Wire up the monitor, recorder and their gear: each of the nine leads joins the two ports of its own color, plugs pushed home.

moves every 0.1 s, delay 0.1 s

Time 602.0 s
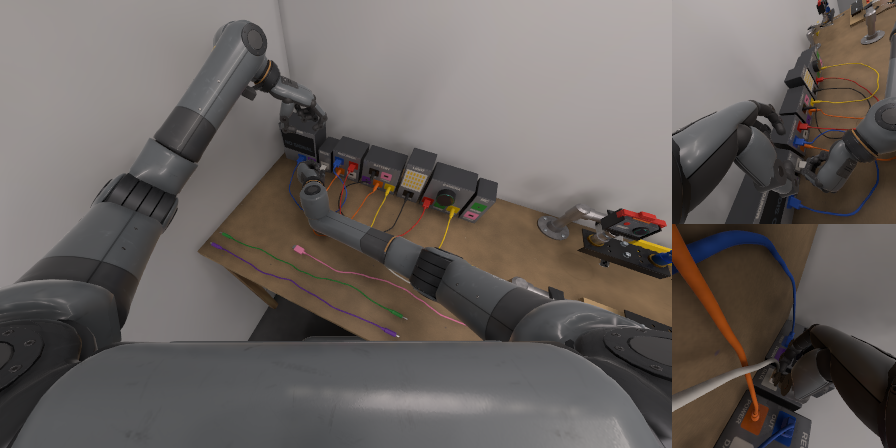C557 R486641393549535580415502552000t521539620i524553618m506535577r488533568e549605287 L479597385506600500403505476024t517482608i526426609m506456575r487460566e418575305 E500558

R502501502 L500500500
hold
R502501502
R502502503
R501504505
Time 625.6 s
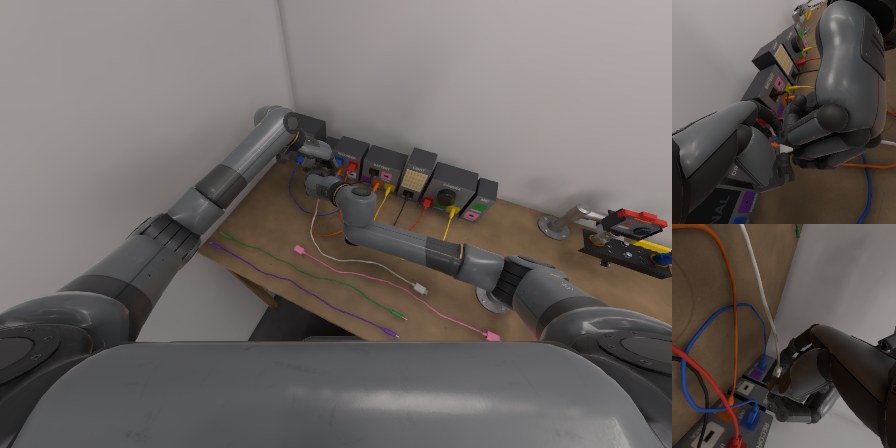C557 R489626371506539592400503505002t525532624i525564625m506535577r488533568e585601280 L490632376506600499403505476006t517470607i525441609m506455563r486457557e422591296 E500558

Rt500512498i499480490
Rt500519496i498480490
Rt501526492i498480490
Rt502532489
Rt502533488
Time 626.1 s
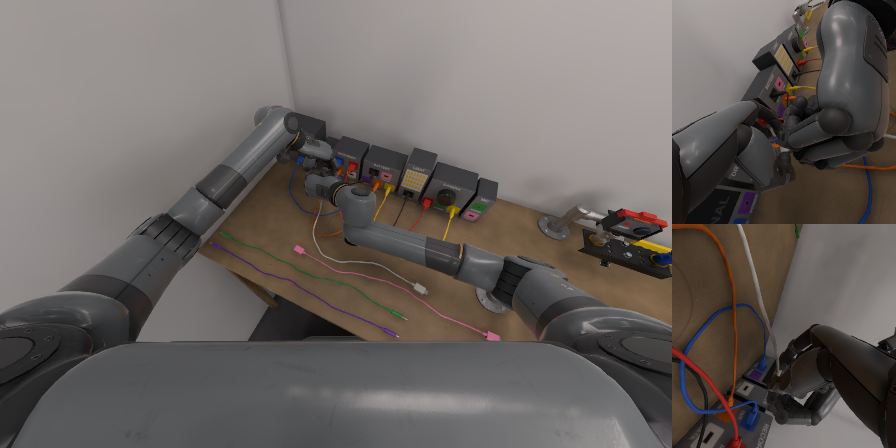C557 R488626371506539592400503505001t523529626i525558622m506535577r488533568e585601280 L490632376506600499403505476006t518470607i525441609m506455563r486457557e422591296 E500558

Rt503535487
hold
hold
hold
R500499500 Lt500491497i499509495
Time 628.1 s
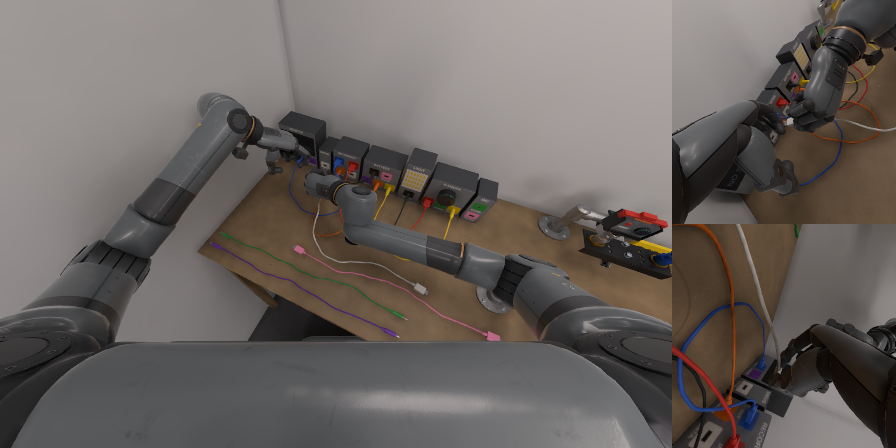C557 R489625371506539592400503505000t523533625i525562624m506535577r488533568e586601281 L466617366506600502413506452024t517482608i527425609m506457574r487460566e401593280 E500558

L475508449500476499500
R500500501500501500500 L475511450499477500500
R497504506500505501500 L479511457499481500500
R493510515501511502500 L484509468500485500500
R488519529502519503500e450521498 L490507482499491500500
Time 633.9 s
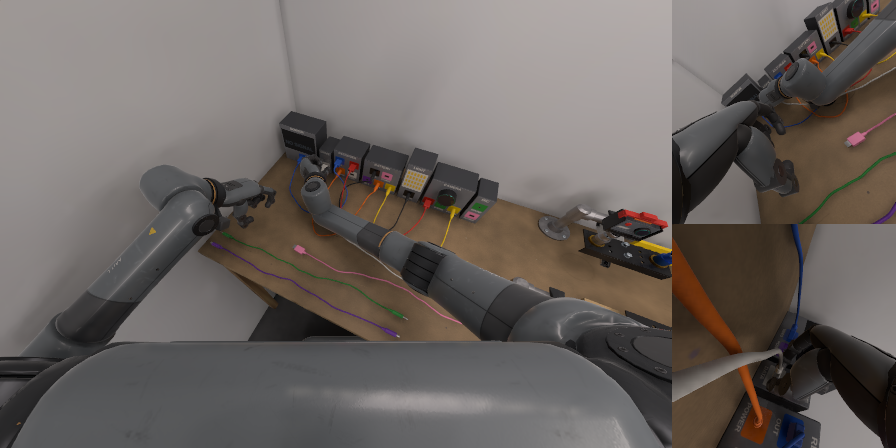C557 R488641400551534579417498555002t524528624i524557622m506535577r488533568e545603289 L449622334506600504447506416024t517482608i527425609m506457574r487460566e389598239 E500558

R503501502
R500501501t503533487i498478490
R498501501
R498501501t502533487i498477489
R498500501 L499500500
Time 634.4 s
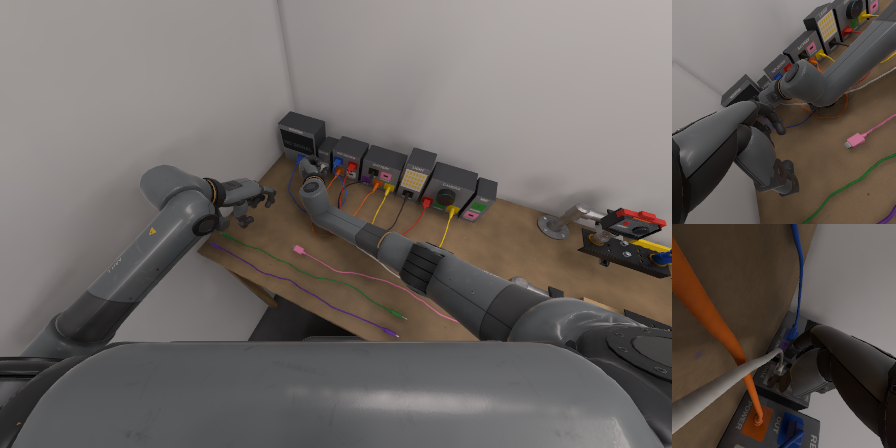C557 R487641399552534578417498556000t524531625i525560623m506535577r488533568e543603288 L449622334506600504447506416024t517482608i527425609m506457574r487460566e389598239 E500558

R498500501
hold
R498500501t503517494i499490495
Rt502483498i501510499
Rt504483496
R498500500t506487496i501510499
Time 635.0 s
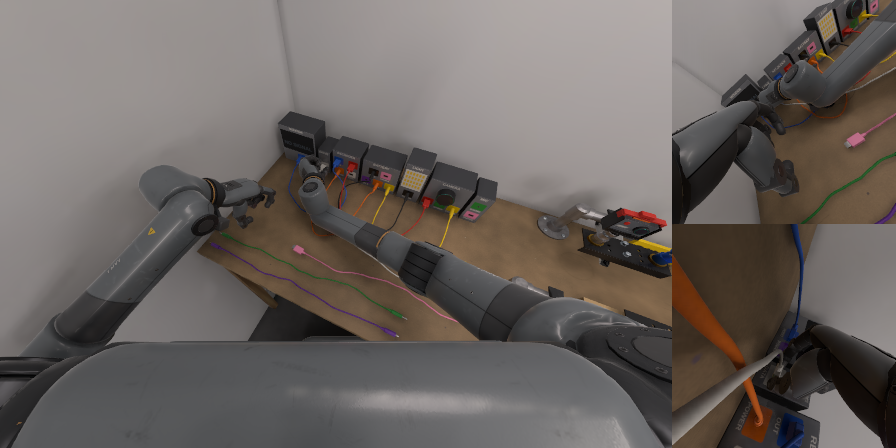C557 R486641399552534578417498556007t525525624i525562621m506535577r488533568e543603288 L449622334506600504447506416024t517482608i527425609m506457574r487460566e388598238 E500558

Rt501491498i501509500
R502500500t498502502i500502502 L501500500
R502500500t497507503i500498503
Rt498509502
Rt499507501
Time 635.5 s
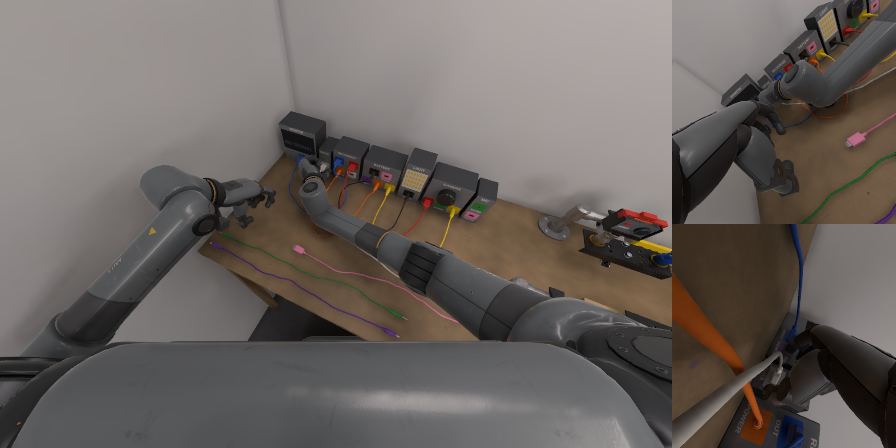C557 R486642399552534578417498556017t526519624i526570624m506535577r488533568e543603288 L449622334506600504447506416024t517482608i527425609m506457574r487460566e389598238 E500558

hold
hold
Lt508489500i499503502m500504499r500503499
Lt509487500
Lt507486499i500503501m500504499r500503499
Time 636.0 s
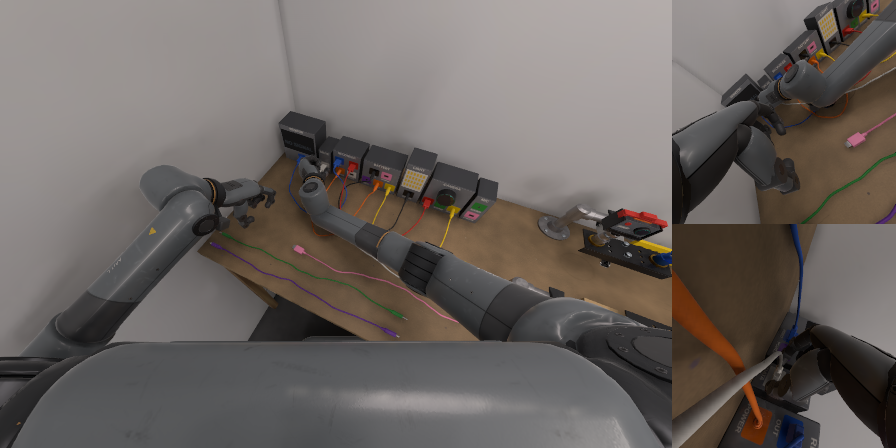C557 R487642399552534578417498556012t525524624i525569624m506535577r488533568e543603288 L449622334506600504447506416018t521477608i526426610m506459574r487462566e389598238 E500558

Lt503489499i500504502m500504499r500503500
Lm500503500
Li500504501m500502501r500502501
Lt500499501i499504501m500502502r500502501
Lt500500503i500504501r500502502
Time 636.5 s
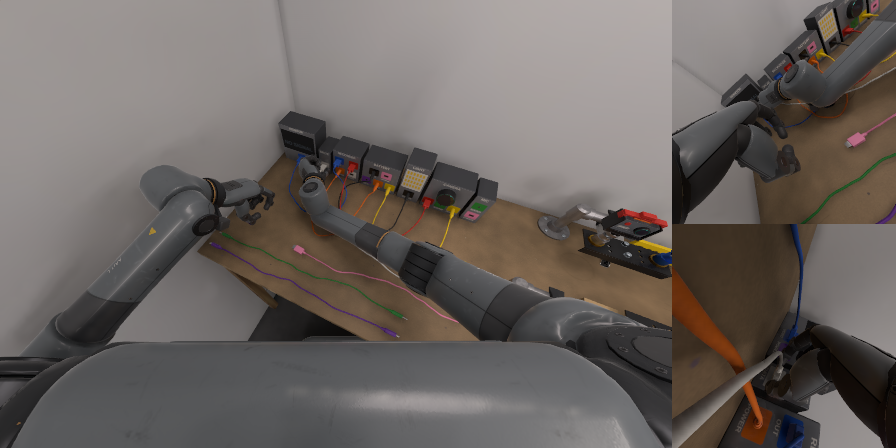C557 R487642399552534578417498556011t525524624i525569624m506535577r488533568e543603288 L449622334506600504447506416000t526463607i526432612m506463574r487465566e389598238 E500558

Lt500501504i500504501m500501502
Lt500501504i500504501
Lt500501504i500504501
Lt500501504i500504501
Lt500502504i500504501
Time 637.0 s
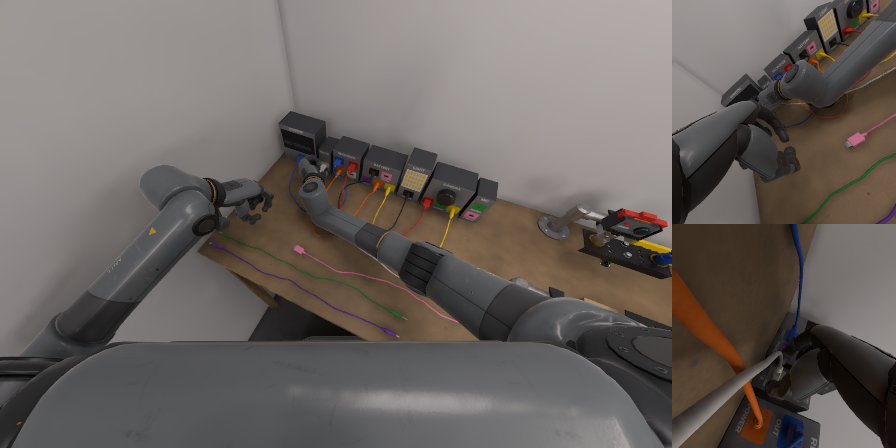C557 R487642399552534578417498556011t525524624i525569624m506535577r488533568e543603288 L449622334506600504447506416000t526465613i525438614m506465576r488467568e389598238 E500558

Re505495507 Li500503501
Re509490513 Lt500502502
Re510487515 Lt500502502i500500501
R500501500e509486515 Li500499502
Re507485515 Lt500501502
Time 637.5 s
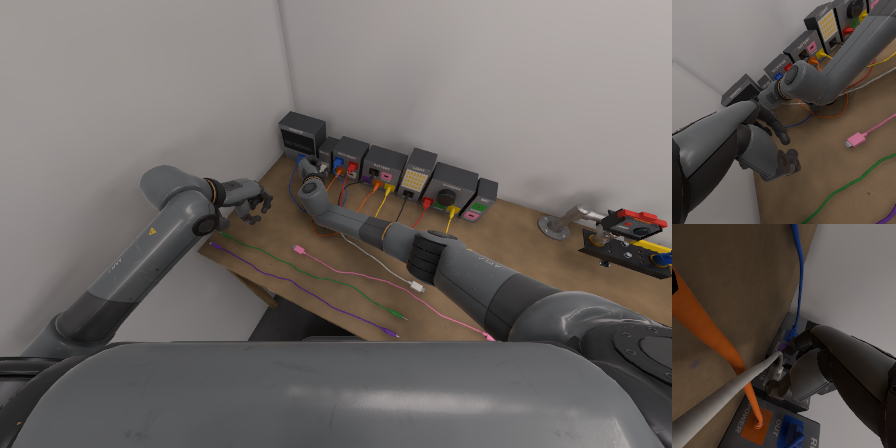C557 R486641399552533579417498556011t525524624i525569624m506535577r488533568e546599293 L449622334506600504447506416000t526468617i525441616m506465576r488467568e389598238 E500558

R501500499e506484515 Lt500501502i500499502
R501500499499500500500e505482515 Lt500502502i500498502
Re503482515 Lt499503502i500498502
R501501500e502483513 Lt499504503i500497502
Re499489509 Lt499504503i500497502
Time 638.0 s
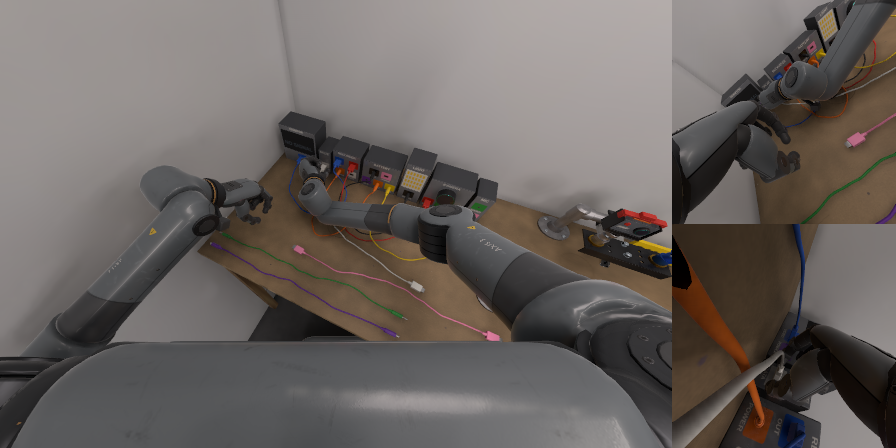C557 R486641399552534579417498556011t525524624i525569624m506535577r488533568e549590301 L449622334506600504447506416002t525470621i525438619m506465576r488467568e389598238 E500558

Lt500504503
Lt500503502i500498502
Li500498502
Li500497501
R499499498 Li500497501
R496495492 Li500497501
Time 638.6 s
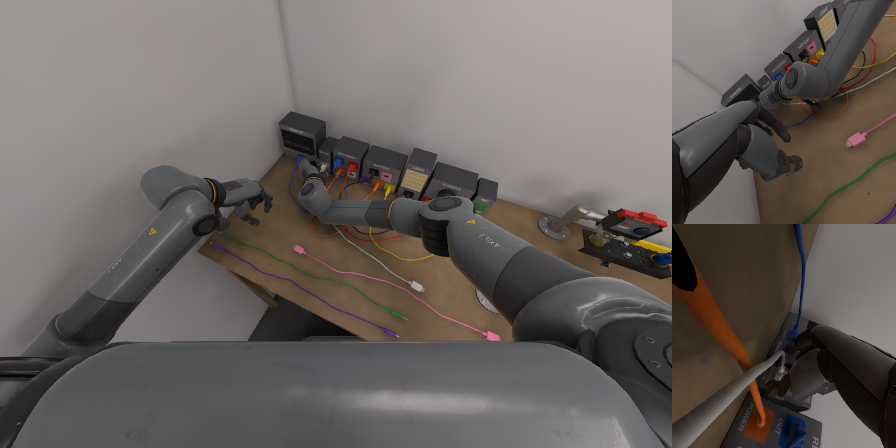C557 R487642399552534578417498556011t525524624i525569624m506535577r488533568e549587303 L449622334506600504447506416010t525476624i525433622m506465576r488467568e389598238 E500558

R492489483500501500500
R487478474 Li500498501
R485469469 Li500498501
R486465471 Li500498501
R490470478e507493504 Li500498501
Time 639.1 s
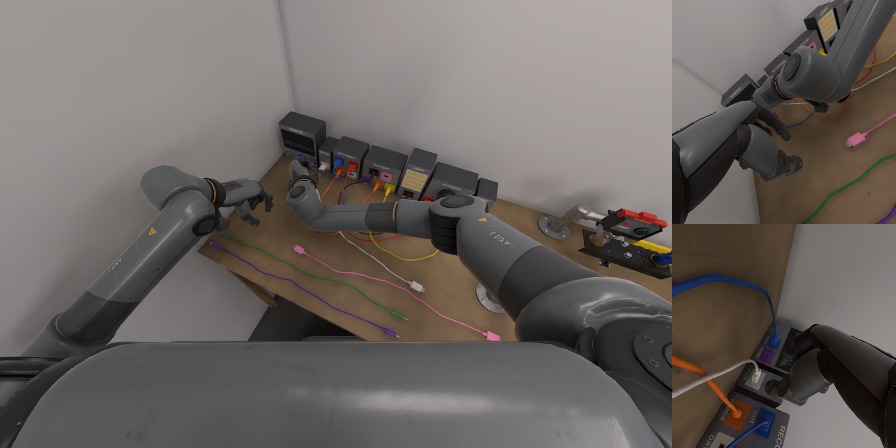C557 R481631387552534578417498556011t525524624i525569624m506535577r488533568e554586304 L449622334506600504447506416012t525476624i526429624m506465576r488467568e389598238 E500558

R494482489
R498493496
hold
hold
hold
hold
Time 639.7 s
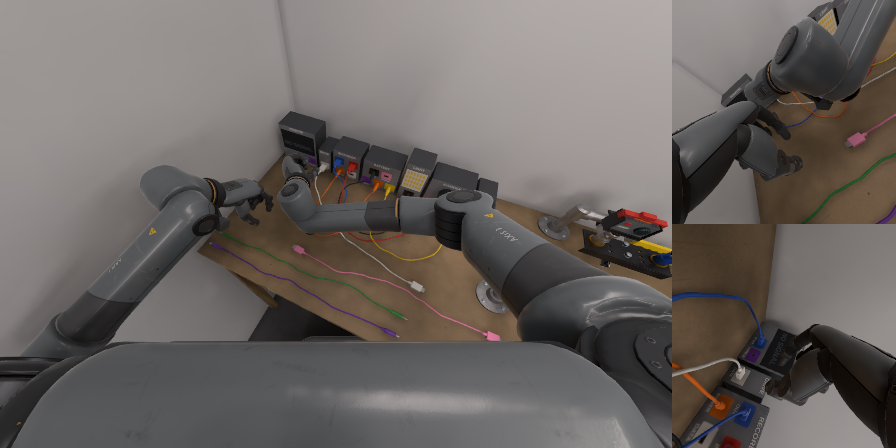C557 R478624382553534578417498556011t525524624i525569624m506535577r488533568e556584305 L449622334506600504447506416013t525476624i526428625m506465576r488467568e389598238 E500558

R500497500e500496500 L500496500e500497500
R500490500e500489500 L500489500e500490500
R500481500e501482500 L500481500e500483500
R500476499e501478501 L500476499e499479501
R500475499e502478501 L500475499e499479502
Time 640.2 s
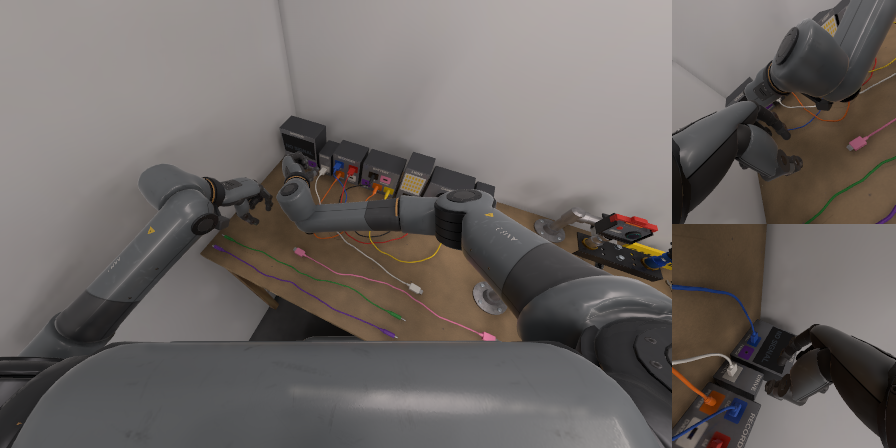C557 R478623382553534578417498556011t525524624i525569624m506535577r488533568e556585305 L449621334506600504447506416013t525476624i526428625m506465576r488467568e389599239 E500558

R500479500e501481500 L500479500e500480501
R500483500e500482499 L500484501e501481499
R500490500e499485499 L500490500e502485498
Le501493498
hold
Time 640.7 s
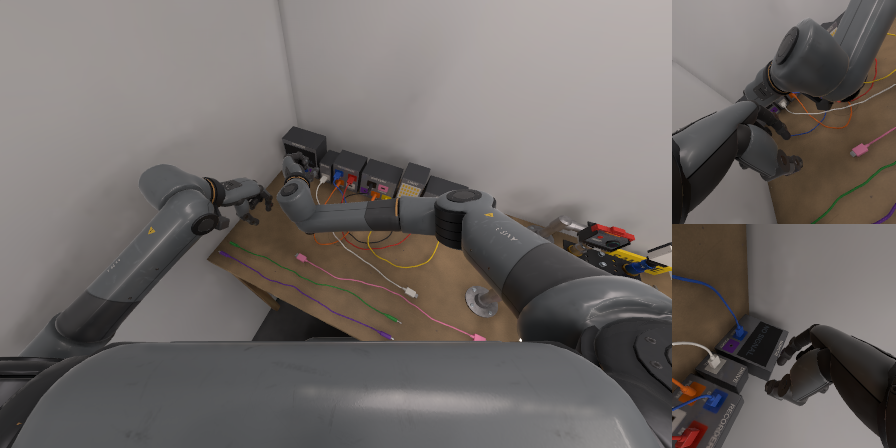C557 R478624382553534578417498556011t525524624i525569624m506535577r488533568e556585305 L449622334506600504447506416013t525476624i526428625m506465576r488467568e389598239 E500558

hold
hold
hold
R505500494500502502500t494486497i502516494m500509498r499507499 L501500500
R511502487499506506500t492488490i501510485
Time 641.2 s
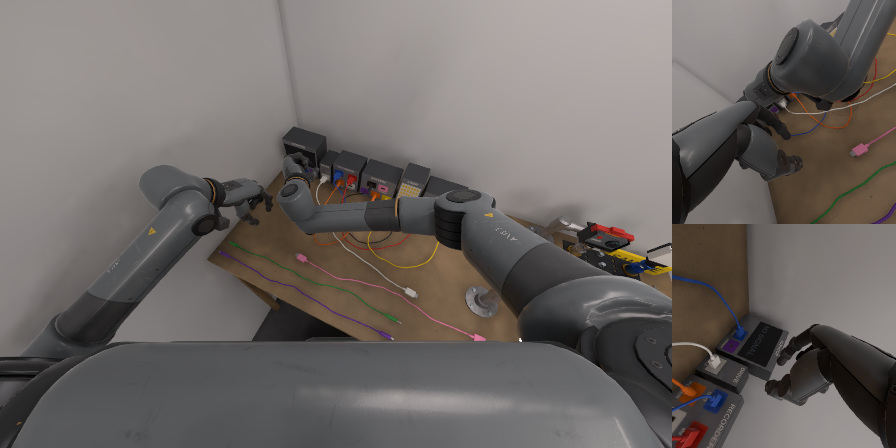C557 R479624382553534578418498557012t525524624i526569624m506535577r488533568e556584305 L449622334506600504447506416013t525476624i526428625m506465576r488467568e389598238 E500558

R519505478499511510500t493493484i501506486
R527506470499515514500t497500486i500495491
R533508463499518516500t499506492i499492497
R536509460499520517500t500508497i500496499
R536509459499521518500t500505500i500496500e520521477
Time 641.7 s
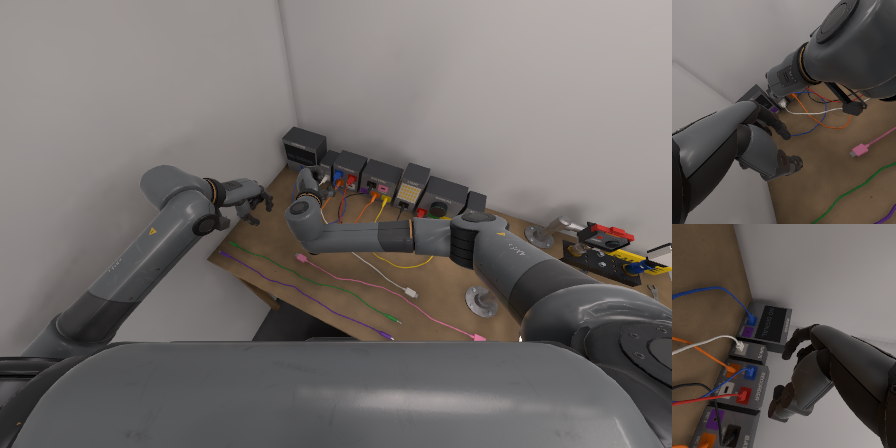C557 R492628366560550563437482575024t517518608i526572609m506544575r487540567e564592298 L449622334506600504447506416013t525476624i526428625m506465576r488467568e389598238 E500558

R537509458499522519500t500503500e520520474
R538509458499522519500e521521470
R538509459499522518500t500499499i500497499e521520468
R538509459499521518500t500506498i499492497m500500498r500500498e522518465
R539509458499521518500t500500499i500499500m500500501r500500499e523516461
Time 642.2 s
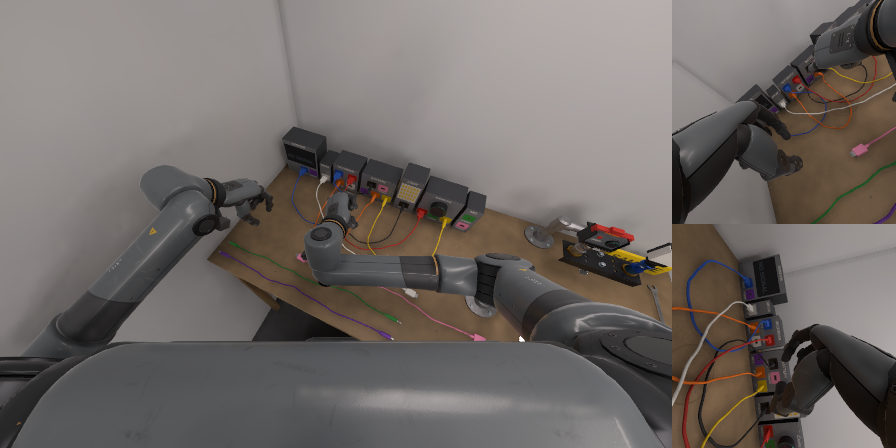C557 R513634343558573538480468593018t517522607i526568609m506544575r487540567e576604283 L449622334506600504447506416013t525476624i526428625m506465576r488467568e389598238 E500558

R538509458499521518500t500500501i500503501m500500501e520519449
R538509458499521518500t500498501m500500501r500500501e513523430
R538509458499521518500e506522416
R540510458499522518500e505512415
R540510458499522518500
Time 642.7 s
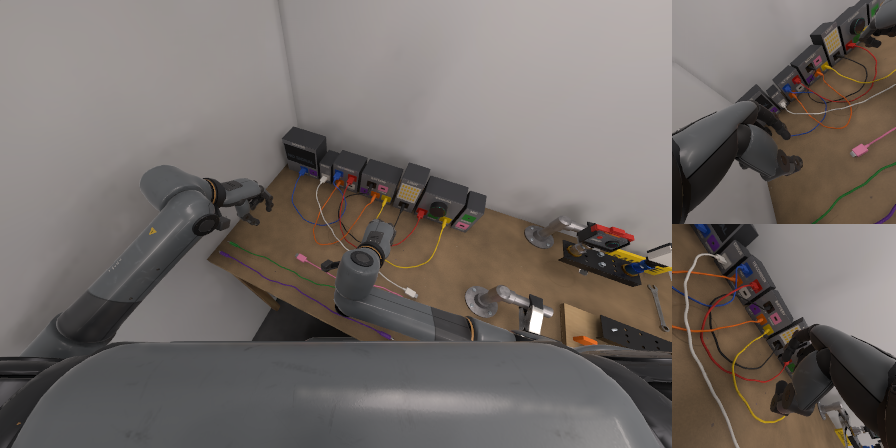C557 R533640319538591516528472592017t517523607i526569609m506544575r487540567e586614250 L449622334506600504447506416013t525476624i526428625m506465576r488467568e389598238 E500558

R540511459499521518500
R539513460499520518500
R536515461499519517500
R529522468499515513500
R520530477499511509500
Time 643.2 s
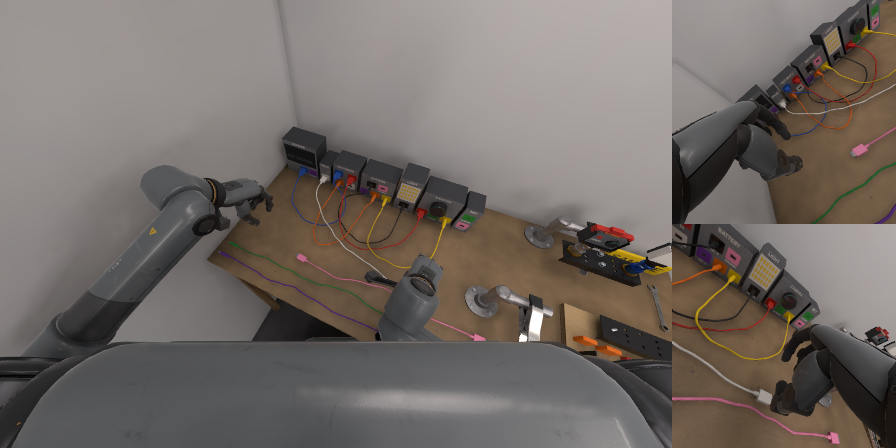C557 R553648297510599506566489574017t517523607i526570609m506544575r487540567e595606214 L449622334506600504447506416013t525476624i526428625m506465576r488467568e389598238 E500558

R511533487499506505500e505489486
R505530495500503502500e502497497
R502520499
R500508500500500500500
R499502500
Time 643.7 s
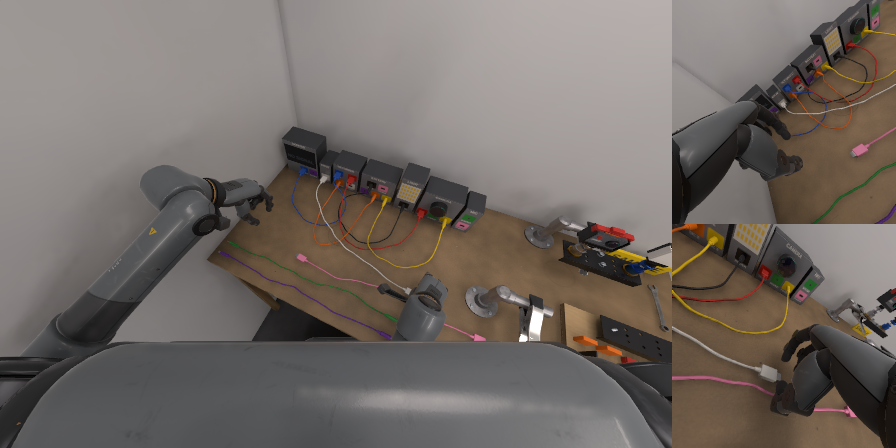C557 R557662292503600505573495568017t517523607i526570609m506544575r487540567e597600206 L449622334506600504447506416013t525476624i526428625m506465576r488467568e389598238 E500558

hold
hold
hold
R499503502500499500500
R497506504
R497509503500499500500
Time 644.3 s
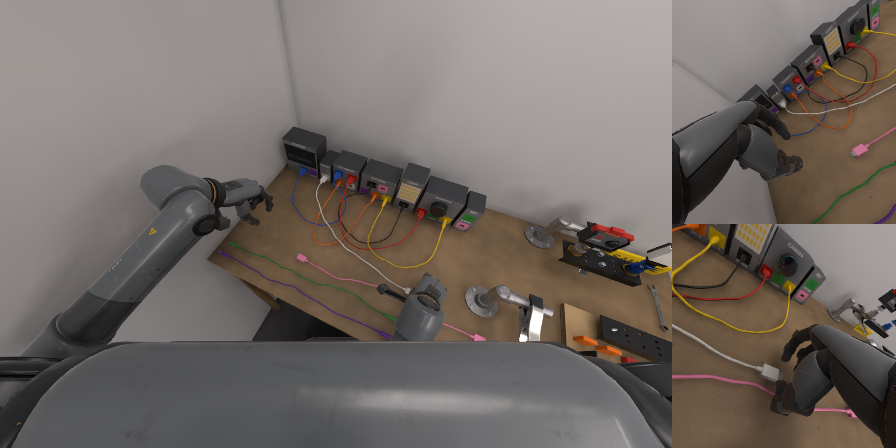C557 R557663292503600505572495569017t517523607i526570609m506544575r487540567e597601206 L449622334506600504447506416013t525476624i526428625m506465576r488467568e389598239 E500558

R498510502
R499508500
R500505500
hold
hold
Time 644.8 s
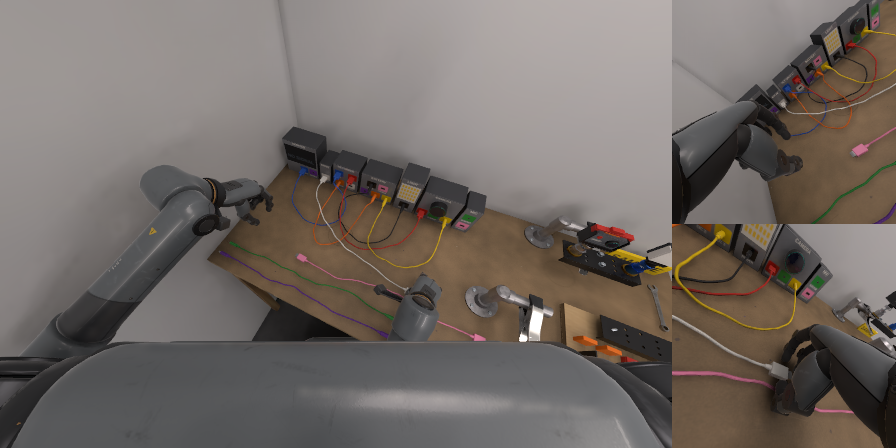C557 R556666293503600505572495569017t517523607i526570609m506544575r487540567e596602207 L449622334506600504447506416013t525476624i526428625m506465576r488467568e389598239 E500558

hold
Rt500502501i500497500
Rt500504501i499495500
hold
R501501500t500503500i499495500
Rt500499500i499495500
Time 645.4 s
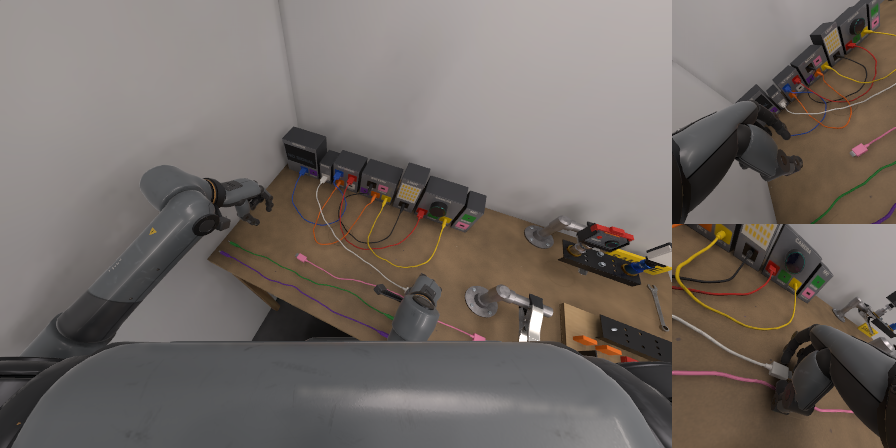C557 R556666293503600505572495569014t517525608i526565609m506544575r487540567e596602208 L449622334506600504447506416013t525476624i526428625m506465576r488467568e389598239 E500558

Ri499495500
Ri499495500
Ri499495500
Ri499495500
Ri499495500
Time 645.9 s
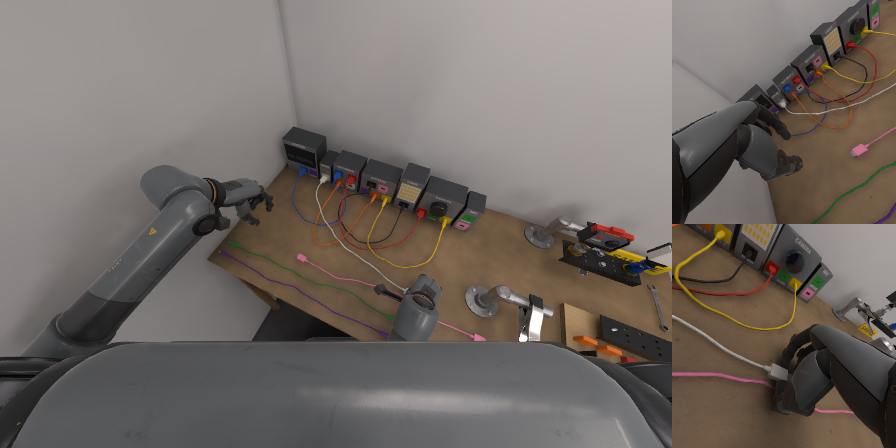C557 R556666293503600505572495569010t517524607i525558609m506544575r487540567e596602207 L449622334506600504447506416013t525476624i526428625m506465576r488467568e389598239 E500558

Rt500501500i500499499
Rt501505500i500497498m500500498r500501498
Rt501505499i500497497m500500497r500500497
Rm500500497
R501502500t500503499i499495498m500500497r500500497
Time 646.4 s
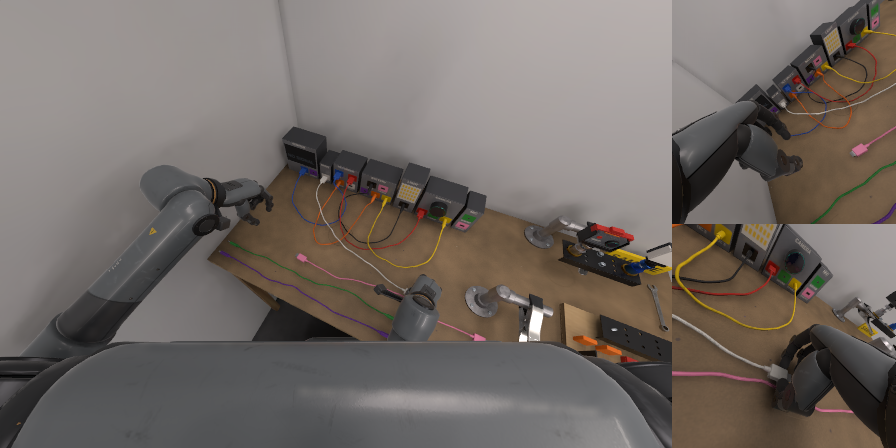C557 R556666293503600505572495569007t517527607i525557609m506544573r487540565e596602208 L449622334506600504447506416013t525476624i526428625m506465576r488467568e389598239 E500558

Rt500503499m500500497r500500497
Rm500500497r500500497
R501501500t500504498i499493496m500500497r500500497
R501495500t501508497i499489494m500500497r500501498 L504501501502502501500
R501486501500499500500t501511495i499486492m500500497r500501498 L509502502505505502500
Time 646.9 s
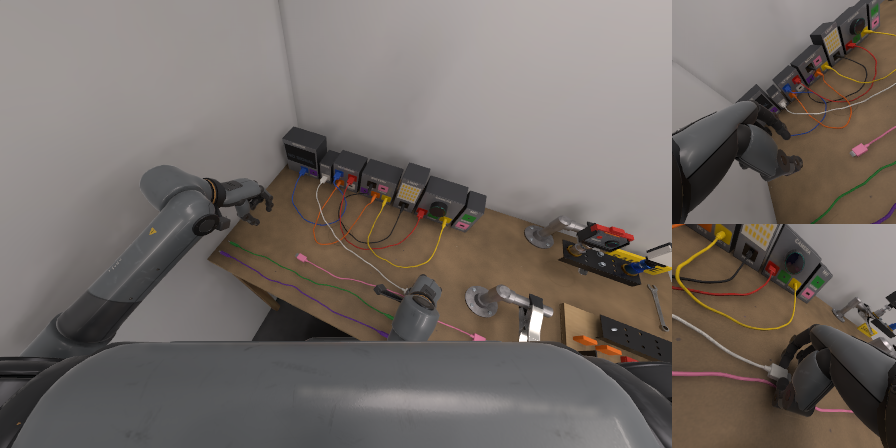C557 R556666293503600505572495569006t517528608i525557610m506544568r487540560e596602207 L449622334506600504447506416013t525476624i526428625m506465576r488467568e389598239 E500558

R498474506500496500500m500500497r500501498 L517504504510510503500
R493467512500492500500t502511495r500501498 L523506505514513504500
R485473525500483500500m500501498r500501498e510502523 L527508507517516505500
R480483535500476500500e513504535 L530509508518518506500
R477489540500473500500e513504539 L531509508519518506500
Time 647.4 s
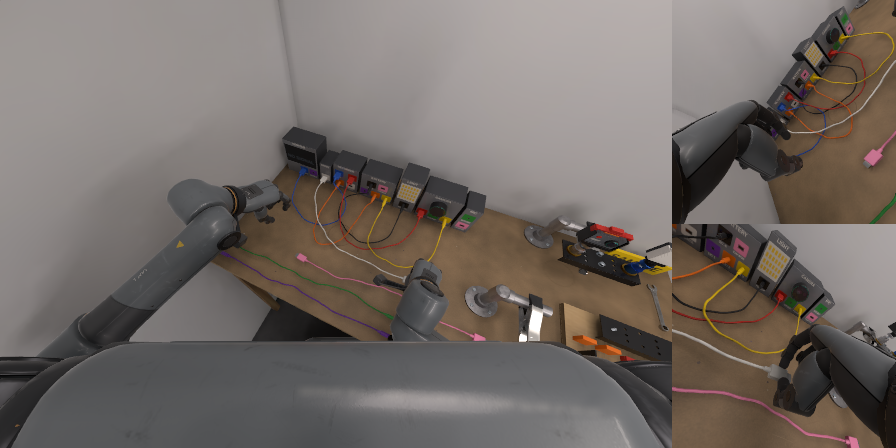C557 R551653302502600505557495582006t516528608i525557610m506545564r487542557e599602212 L461625338501596527428520434013t525476624i526428625m506465576r488467568e390600240 E500558

R477491541500472500500e511502540 L531509508519518506500
R476492540500472500500e510499541 L530509508519518506500
R476493540500472501500e509497542 L529510508519518505500
R476494541500472501500e508495543 L529510508519518505500
R477495541500472501500e506492545 L529510508519518506500
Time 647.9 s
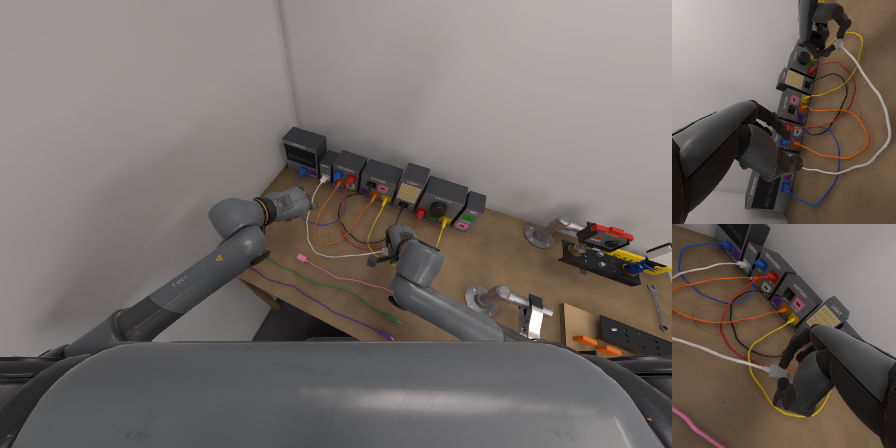C557 R538649324500600505508495600006t516528608i525557610m506545564r487542557e604603234 L477629343505581559409528471013t525476624i526428625m506465576r488467568e393603243 E500558

R477497541500472501500e504490546 L529510509519519506500
R477499541500473501500e501489546 L528512510518519506500
R476500541500473501500e498486548 L526513511518518506500
R476501542500472501500 L525514511519518506500
R477502542500472501500 L524515512519518506500
